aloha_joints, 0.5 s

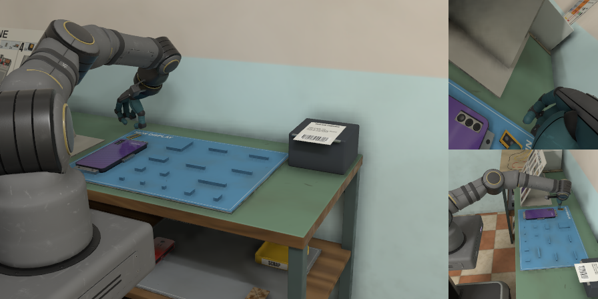R joints -36 75 -52 49 -86 -71 89, 603 260 855, 0 4 -100, 24 97 4, 18, tips 14 18 91, 14 60 92, 5 37 62. Torso joints 534. Base. Camera -392 -516 1278, 82 44 -36, 46 -89 -3
[-0.631, 1.310, -0.916, 0.849, -1.502, -1.233, 1.552, 0.22, 0.014, 0.018, 0.091, 0.014, 0.060, 0.092, 0.005, 0.037, 0.062, 0.534, 0.000, 0.000, 0.000]

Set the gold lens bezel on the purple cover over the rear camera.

[-0.594, 1.355, -0.904, 0.770, -1.479, -1.184, 1.605, 0.17, 0.014, 0.021, 0.089, 0.014, 0.056, 0.090, 0.005, 0.037, 0.062, 0.534, 0.000, 0.000, 0.000]
